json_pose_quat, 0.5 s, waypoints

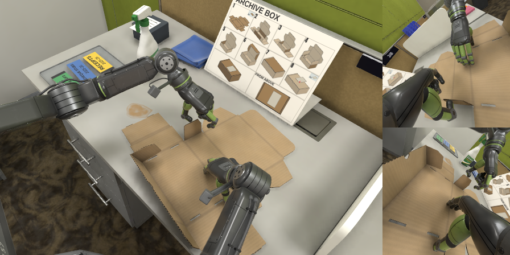R 582 -81 16, 2 2 -100, 16 99 2, 96, tips 14 -8 123, 21 106 124, 4 105 126, -13 107 122, -28 104 102. L 648 104 70, 3 -5 -100, -48 88 -6, 29, tips 19 -19 107, 15 -82 112, 7 -44 74, -10 -40 66, -21 -39 59. Base. Camera 273 -398 781, 37 54 -76, 83 -56 1
{"right": {"position": [0.582, -0.081, 0.016], "rotation": [0.009, 0.079, 0.997, 0.011], "gripper": 0.096, "thumb": [0.014, -0.008, 0.123], "index": [0.021, 0.106, 0.124], "middle": [0.004, 0.105, 0.126], "ring": [-0.013, 0.107, 0.122], "little": [-0.028, 0.104, 0.102]}, "left": {"position": [0.648, 0.104, 0.070], "rotation": [0.006, -0.246, 0.969, -0.030], "gripper": 0.029, "thumb": [0.019, -0.019, 0.107], "index": [0.015, -0.082, 0.112], "middle": [0.007, -0.044, 0.074], "ring": [-0.010, -0.040, 0.066], "little": [-0.021, -0.039, 0.059]}, "base": [0.000, 0.000, 0.000]}

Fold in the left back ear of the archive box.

{"right": {"position": [0.579, -0.084, -0.001], "rotation": [-0.004, 0.073, 0.997, -0.011], "gripper": 0.095, "thumb": [0.016, -0.007, 0.124], "middle": [0.006, 0.101, 0.128]}, "left": {"position": [0.649, 0.060, 0.037], "rotation": [0.025, -0.248, 0.963, -0.101], "gripper": 0.034, "thumb": [0.016, -0.014, 0.112], "index": [0.015, -0.082, 0.111]}}
